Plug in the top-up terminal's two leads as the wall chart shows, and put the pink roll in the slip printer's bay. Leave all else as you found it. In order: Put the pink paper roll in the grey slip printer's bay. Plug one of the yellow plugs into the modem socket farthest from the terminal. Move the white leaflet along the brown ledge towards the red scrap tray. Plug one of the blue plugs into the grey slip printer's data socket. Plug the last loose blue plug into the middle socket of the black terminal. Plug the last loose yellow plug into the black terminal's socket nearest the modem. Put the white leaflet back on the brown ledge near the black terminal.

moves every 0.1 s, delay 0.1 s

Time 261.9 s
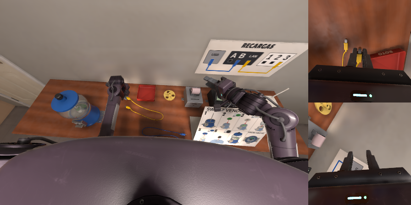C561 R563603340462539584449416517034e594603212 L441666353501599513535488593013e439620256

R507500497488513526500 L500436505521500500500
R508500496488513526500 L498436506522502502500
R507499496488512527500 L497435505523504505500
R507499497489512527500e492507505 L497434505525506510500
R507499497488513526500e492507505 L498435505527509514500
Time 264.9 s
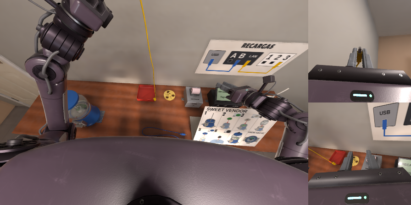C561 R580603335463540584593521531034e586609215 L483503328576442531537500407013e401604272

L519493483500506501500
L509497490
hold
hold
L498499499
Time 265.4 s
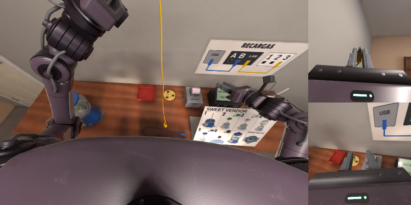C561 R579603335463540584593521531034e586609215 L493500320579443524529500404013e405602278

hold
hold
hold
hold
hold
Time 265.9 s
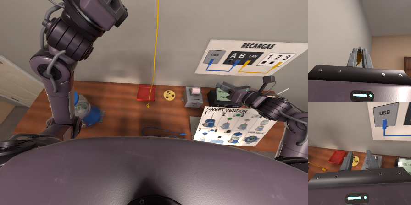C561 R579603335463540584593521531034e586609215 L493500321579443524529500404013e405602278

hold
hold
hold
hold
hold
